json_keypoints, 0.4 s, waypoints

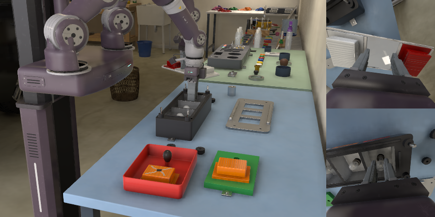R 365 177 70, -1 0 -100, 4 100 0, 22. L 306 389 132, 0 0 -100, -81 58 0, 62. Base. Camera 621 -1135 491, -26 91 -33, 96 27 0
{"right": {"points": [366.6, 177.3, 189.8, 364.3, 156.2, 69.8, 366.1, 198.5, 69.8]}, "left": {"points": [305.6, 389.3, 252.3, 272.5, 412.6, 132.2, 338.7, 364.9, 132.3]}, "base": [0.0, 0.0, 0.000]}

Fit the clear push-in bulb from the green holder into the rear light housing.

{"right": {"points": [366.0, 176.5, 179.5, 364.1, 166.6, 59.5, 365.0, 186.6, 59.5]}, "left": {"points": [305.7, 389.0, 252.9, 270.7, 413.7, 132.8, 340.6, 363.4, 133.0]}, "base": [0.0, 0.1, 0.000]}
